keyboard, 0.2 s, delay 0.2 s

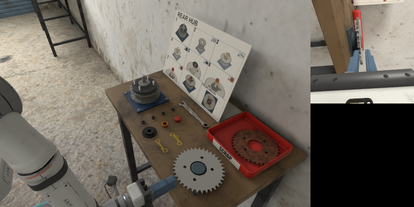R 20 569 324, 87 0 49, 1 -100 0, 14. Base. Camera 605, -3 65 76, 100 4 0

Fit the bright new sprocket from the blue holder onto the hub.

> d9 w5
